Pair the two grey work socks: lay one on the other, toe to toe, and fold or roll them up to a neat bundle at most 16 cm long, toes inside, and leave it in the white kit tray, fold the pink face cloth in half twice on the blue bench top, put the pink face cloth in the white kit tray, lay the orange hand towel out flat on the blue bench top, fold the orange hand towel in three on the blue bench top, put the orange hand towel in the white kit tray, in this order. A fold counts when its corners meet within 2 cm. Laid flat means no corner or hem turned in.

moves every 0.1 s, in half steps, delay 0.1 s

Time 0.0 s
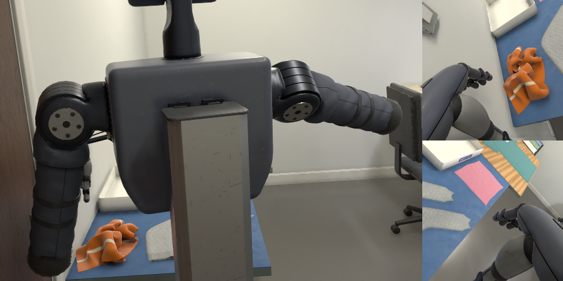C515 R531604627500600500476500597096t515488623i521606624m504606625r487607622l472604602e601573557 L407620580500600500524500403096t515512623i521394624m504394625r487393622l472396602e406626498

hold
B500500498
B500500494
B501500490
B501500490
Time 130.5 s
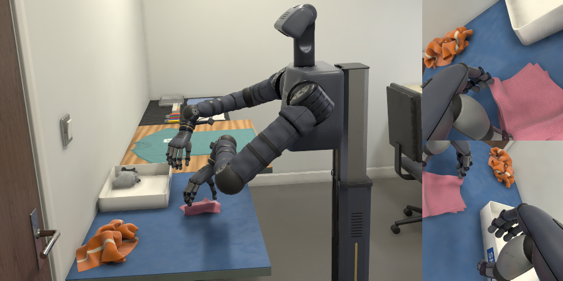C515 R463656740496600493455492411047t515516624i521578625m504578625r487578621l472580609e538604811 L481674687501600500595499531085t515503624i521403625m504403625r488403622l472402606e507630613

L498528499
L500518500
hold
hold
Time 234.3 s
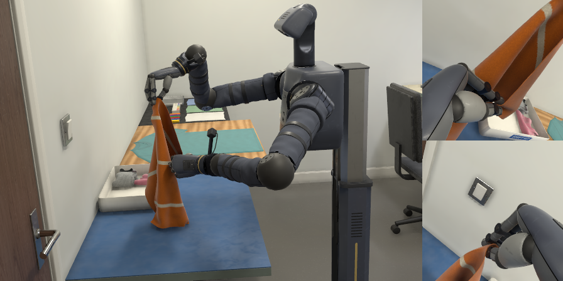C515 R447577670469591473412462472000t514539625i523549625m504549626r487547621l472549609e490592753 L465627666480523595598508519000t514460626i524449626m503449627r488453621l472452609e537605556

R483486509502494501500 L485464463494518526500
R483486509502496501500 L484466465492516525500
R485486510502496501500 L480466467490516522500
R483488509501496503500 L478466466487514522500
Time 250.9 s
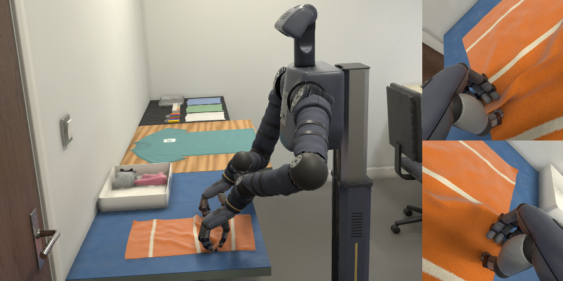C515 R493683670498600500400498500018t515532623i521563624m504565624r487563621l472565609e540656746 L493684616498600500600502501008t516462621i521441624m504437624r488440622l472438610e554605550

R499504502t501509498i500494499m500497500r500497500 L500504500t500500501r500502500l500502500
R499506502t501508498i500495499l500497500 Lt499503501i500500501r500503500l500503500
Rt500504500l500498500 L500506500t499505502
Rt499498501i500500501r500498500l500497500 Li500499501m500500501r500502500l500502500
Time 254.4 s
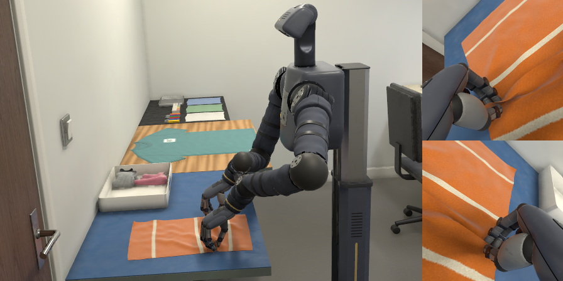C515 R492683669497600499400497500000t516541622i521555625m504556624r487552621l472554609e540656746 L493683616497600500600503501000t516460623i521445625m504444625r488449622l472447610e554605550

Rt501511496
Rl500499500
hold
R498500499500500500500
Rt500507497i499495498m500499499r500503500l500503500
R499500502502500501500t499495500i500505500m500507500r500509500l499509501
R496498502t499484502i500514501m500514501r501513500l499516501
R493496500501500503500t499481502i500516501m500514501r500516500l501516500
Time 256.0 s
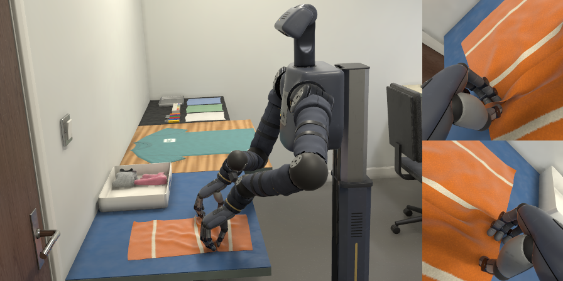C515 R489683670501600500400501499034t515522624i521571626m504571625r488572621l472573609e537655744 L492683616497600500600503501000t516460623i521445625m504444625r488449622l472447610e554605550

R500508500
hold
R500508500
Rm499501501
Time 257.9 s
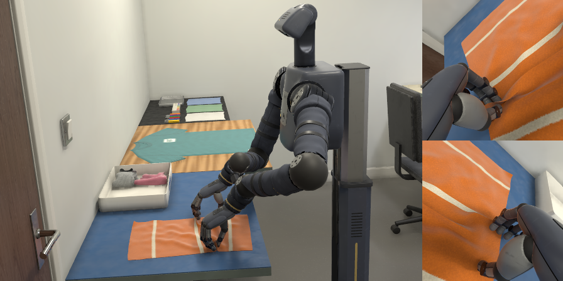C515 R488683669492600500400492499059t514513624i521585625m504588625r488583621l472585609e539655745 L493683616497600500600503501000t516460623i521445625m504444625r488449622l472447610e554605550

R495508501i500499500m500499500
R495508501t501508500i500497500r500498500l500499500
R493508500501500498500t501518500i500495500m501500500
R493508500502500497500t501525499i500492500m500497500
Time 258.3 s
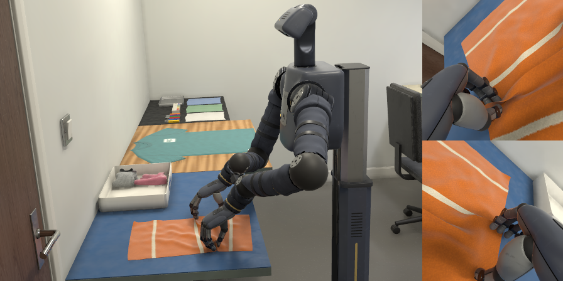C515 R486683669491600500400491499066t515506624i521584625m504588625r488584621l472586609e538655746 L493683616497600500600503501000t516460623i521445625m504444625r488449622l472447610e554605550

R492508502501500494500i500493500m500496500r500499500l500498500
R492506502501500491500t500510499i500494500m500495500r500495500l500495500
R493506500500500488500t500502500m500495500r500493500l500493500
R496506500501500491500t500498501m500495500r500493500l500493500
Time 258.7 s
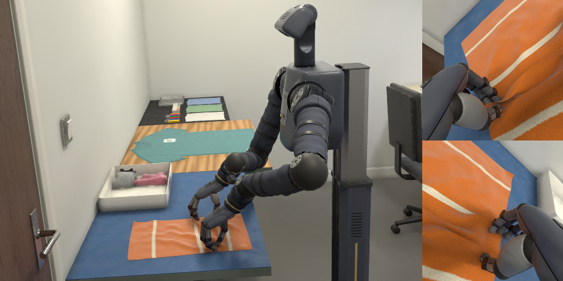C515 R485683670497600500400497499037t516528623i521576625m504584625r488580621l472582609e537654744 L493683616497600500600503501000t516460623i521445625m504444625r488449622l472447610e554605550

R500504500500500496500t500497501r500495500l500495500
Rt500497501r500496500l500497500
Rm500498500l500498500
Rt500498500r500498500l500498500
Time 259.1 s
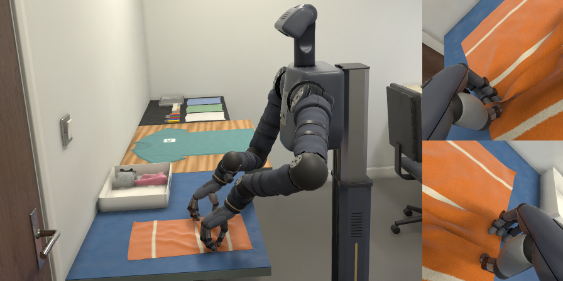C515 R485683670500600500400500499037t516525624i521575625m504581625r488574621l472576609e536654744 L493683616497600500600503501000t516460623i521445625m504444625r488449622l472447610e554605550

Rt500498500
hold
R509506501t500498500
R521506500
R528506500
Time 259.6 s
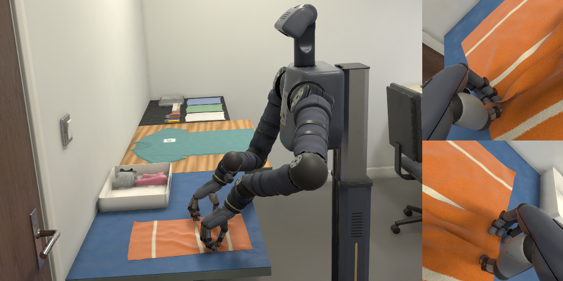C515 R486683670500600500400500499039t515524623i521575625m504580625r488572621l472574609e538655744 L492683616497600500600503501000t516460623i521445625m504444625r488449622l472447610e554605550

R530506501t500498501
R531506502
R531506502
R531506499
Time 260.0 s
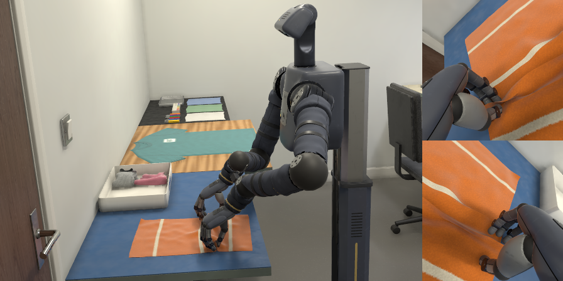C515 R491683670500600500400500499039t515523624i521575625m504580625r488572621l472574609e540656745 L493683616497600500600503501000t516460623i521445625m504444625r488449622l472447610e554605550

R530506501
R521506500
hold
R504506500
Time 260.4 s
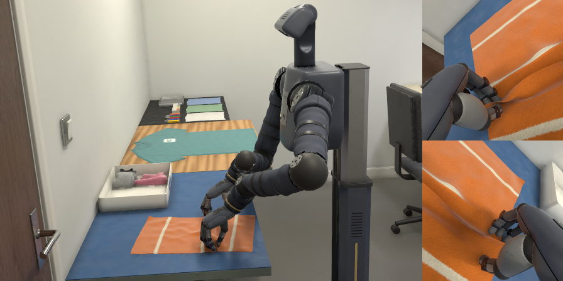C515 R497683670500600500400500499039t515524624i521575625m504579625r488572621l472574609e543657745 L493683616497600500600503501000t516460623i521445625m504444625r488449622l472447610e554605550

R504506500501500498500
hold
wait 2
R503504499500500504500
R504502500499500513500
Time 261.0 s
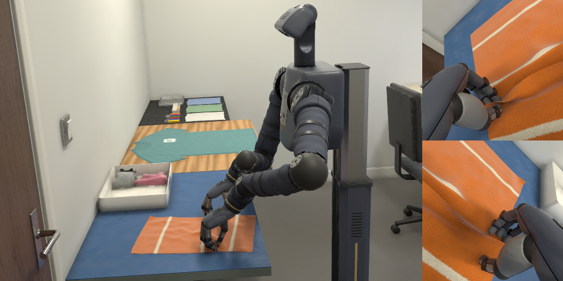C515 R497683670500600500400500499039t515523624i521575625m504579625r488572621l472574609e543657745 L493683616497600500600503501000t516460623i521445625m504444625r488449622l472447610e554605550

R506502501500500523500
R509502501500500528500
R509504501501500526500t500486500i500508500m500503500r500511500l500511500
R509506501500500521500t500481500i500510500m500505500l500512500
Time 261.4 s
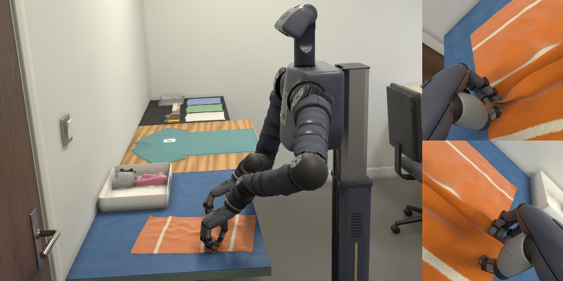C515 R498682670483599500401483500038t515524624i521575625m504579625r488572621l472574609e546658748 L493683616497600500600503501000t516460623i521445625m504444625r488449622l472447610e554605550

R518508501500500512500t500479500r500511500
R527510502501500505500t500479500
R530512501t500480499l500502500
R530514501t500481499l500501500
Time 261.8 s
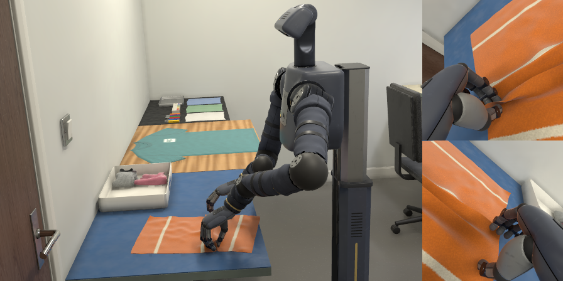C515 R501681670475597499403475500055t515514624i521584625m504584625r488585622l472586609e549658749 L493683616497600500600503501000t516460623i521445625m504444625r488449622l472447610e554605550

R520516502t499482499
hold
hold
Rt498485500
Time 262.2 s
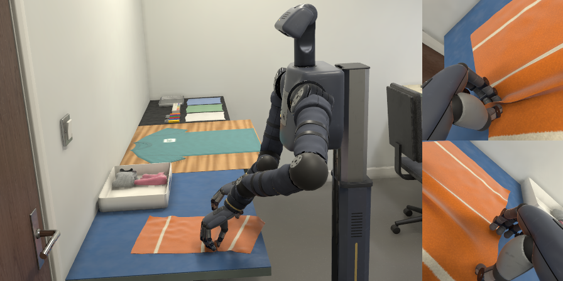C515 R504681670475597499403475500060t516509623i521584625m504584625r488585622l472587609e550659749 L493683616497600500600503501000t517460623i521445625m504444624r488449622l472447610e554605550

R503516502503500499500t498486500
R503514502502502492500t498487500
R501514503503504483500t498489499
R498512503504504477500t498491499
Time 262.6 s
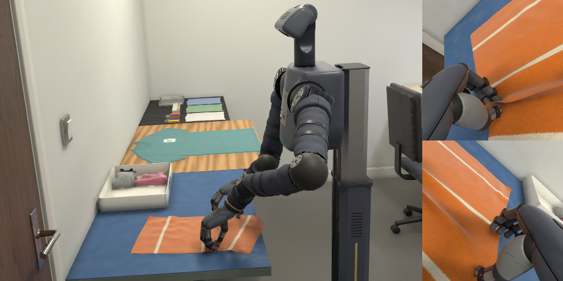C515 R504682670483599500402483502064t517505624i521584625m504584625r488585622l472587609e550659747 L493683616497600500600503501000t517460623i521445625m504444624r488449622l472447610e554605550

R496510502503502474500t497494499
R496508502501500478500t496498499
R496504502500500484500t497503499
Rt500507501
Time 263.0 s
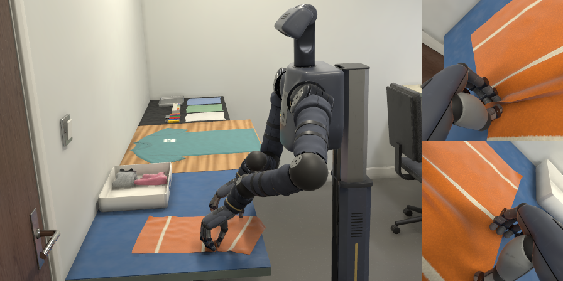C515 R504683670500600501400500503068t513501623i521584625m504584625r488585622l472587609e549659744 L493683616497600500600503501000t517460623i521445625m504445624r488449622l472447610e554605550

R498502499t501508501
Rt502506501
R500504500m500501501
hold
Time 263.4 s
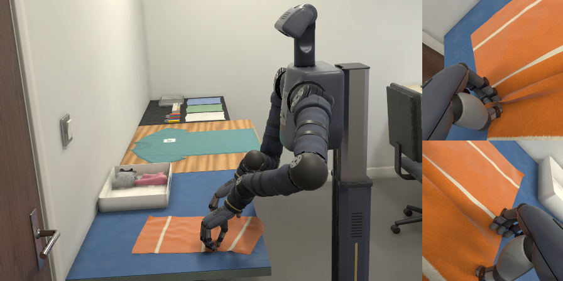C515 R504683670500600501400500503061t515509624i521584625m504584625r488585622l472587609e549659744 L493683616497600500600503501000t517460623i521445625m504444624r488449622l472447610e554605550

Ri501500500
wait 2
Rt500505500i500495500m500496500r500496500l500496500
R497504501t500513500i500488500m500488500r500488500l500488500
R496506500i500488500r500488500l500488500
R494506499t500511500i500488500m500488500r500488500l500489500
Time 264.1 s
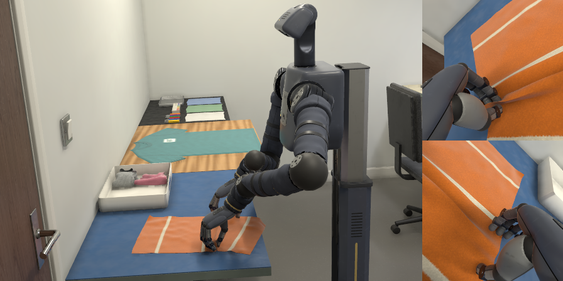C515 R504683670500600501400500502047t515515624i521577625m504577625r488578622l472579609e549659744 L493683616497600500600503501000t517460623i521445625m504445624r488449622l472447610e554605550

R493506500t500510500i500495500m500495500r500495500l500495500
R495506501i500495500m500496500r500495500l500495500
R495506501t500502500i500496500m500496500r500497500
R493506500t500503500
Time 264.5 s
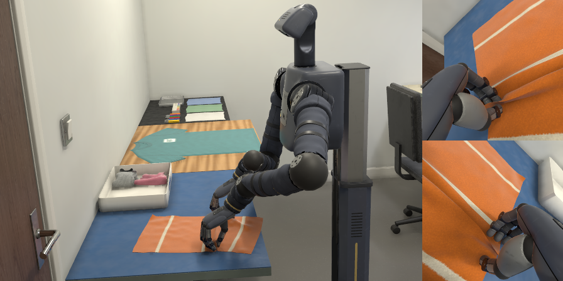C515 R503683670500600501400500502029t515525624i521569625m504569625r488569622l472570609e549659744 L493683616497600500600503501000t517460623i521445625m504444624r488449622l472447610e554605550

R493506500t501505499m500499500r500495500l500495500
R495506501t502513497i499495498m500498499r500495500
R495506501t502517496i499492498m500496499r500495500l501495500
R493504500
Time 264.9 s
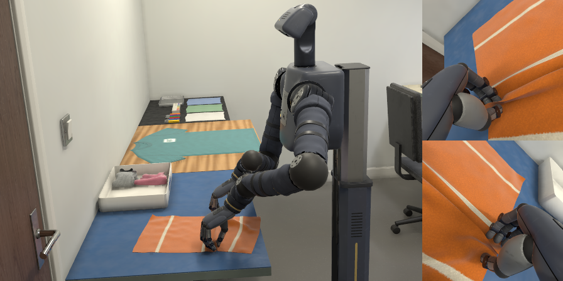C515 R501683670500600501400500502017t516532623i521564624m504565624r488564622l472566609e548659744 L493683616497600500600503501000t517460623i521445625m504445624r488449622l472447610e554605550

R493504500t500507498r500498500
R496504500t500500501i500499500r500497500l500497500
R496504500t499497502i500501501m500500501
R496504500t499495502i500502501
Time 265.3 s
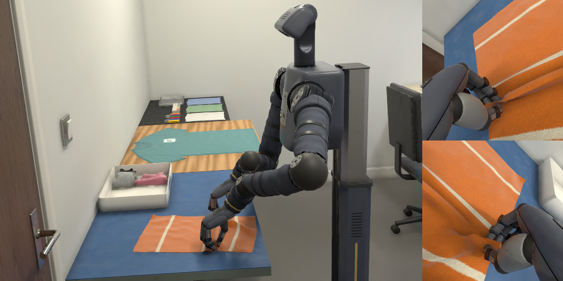C515 R500684670500600501400500502006t516539621i520559623m504562624r488560622l473562609e548659744 L493683616497600500600503501000t517460623i521445625m504444624r488449622l472447610e554605550

Rt499495501r500498500l500498500
Rt499495501m500500501r500498500l500498500
hold
Ri501502501
R497506501t500502500i500499500m500500501
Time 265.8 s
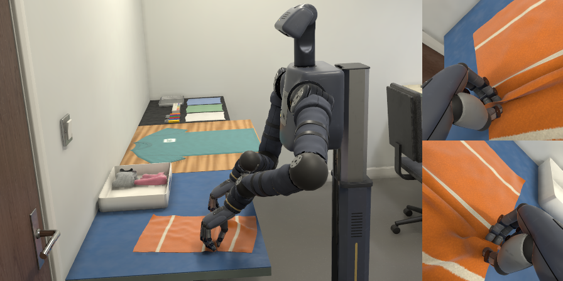C515 R500684670500600501400500503010t516536623i520560624m504561624r488558622l473559609e548658744 L493683616497600500600503501000t517460623i521445625m504445624r488449622l472447610e554605550

R495506501t501508498i500496499m500498500
R495506501t501512496i500494498m500498499
R495506501m500498500r500499500l500499500
R493506500i500495499
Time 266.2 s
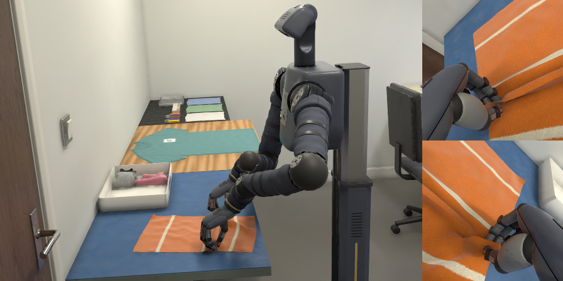C515 R499684670500600501400500502003t516540622i521557623m504559624r488557622l473559609e547658744 L493683616497600500600503501000t517460623i521445625m504444624r488449622l472447610e554605550

R493506500r500499500
R492506502r500499500
R492506502t500509497m500498499r500499500l500499500
Ri500495498r500499500
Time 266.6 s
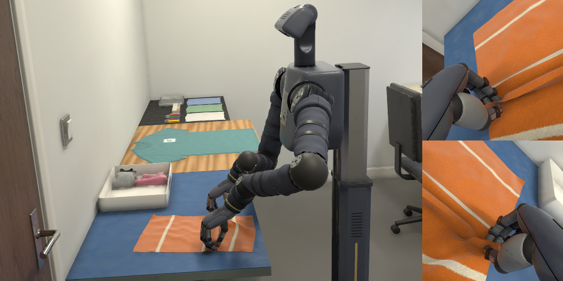C515 R498684670500600501400500503003t516540622i521557624m504558624r488556622l472558609e547658743 L493683616497600500600503501000t517460623i521445625m504444624r488449622l472447610e554605550

Rm500497499r500499500
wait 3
R499486502i499495499 L499486497499500497500
R496464502498500499500 L499466497499500495500
R493448500t501509497r500499500l500499500 L491450499499500495500
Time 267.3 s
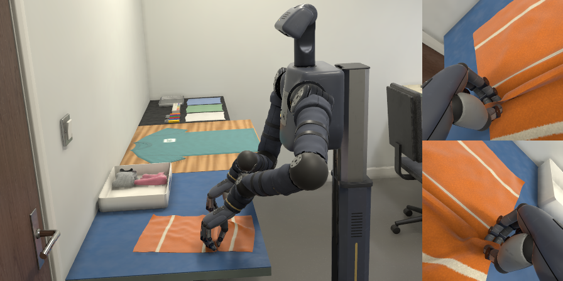C515 R497681671500600501400500503002t516541622i521557624m504558624r488555622l472557609e546658743 L493681616499600500600501501000t517460623i521445625m504445624r488449622l472447610e554603549

R487442502499502497500i500494498 L486440501500502496500
R472432504500502493500 L471432502500504493500
R458426505501502491500t501509497m500497499l500499500e446478469 L453428505501504491500
R438432508499504490500e438472468 L435434508500506488500
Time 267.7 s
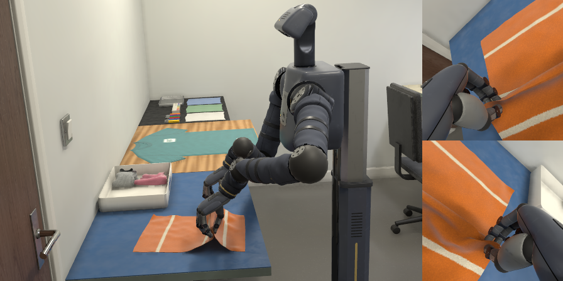C515 R493667671504600500400504504001t516541622i521557624m504558624r488554622l472556609e538655737 L488668616504600500600496499000t517460623i521445625m504445624r488449622l472447610e551598548

R421444509500506488500r500499500 L420444511498506487500
R411460510501506487500t501510497i500493498e430460480 L407458513498508487500
R405476512499506486500e424450499 L400474513501508487500
R402498512499506486500m500496499e423446517 L398498512499508486500
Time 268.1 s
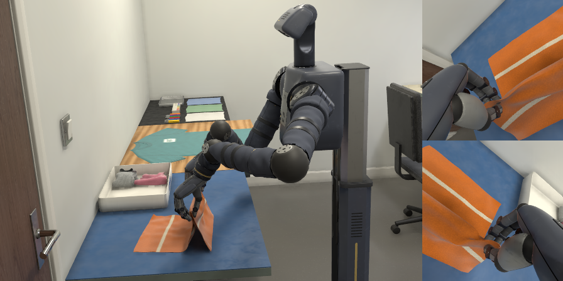C515 R476656673513599500401513508001t516541622i521557625m504558624r488554622l472556609e523646733 L470657618513599499599487494000t517460623i521445625m504445624r488449622l472447610e536601555

R402518512497506485500i499492497r500499500l500499500e427442527 L400518513499508486500
R408532511497504485500t501511496e436440530 L408534511499506486500
R418542510496504486500m501495499e447444523 L416544509498504487500
R431550511497504489500l500499500e467464509 L429552507497502489500
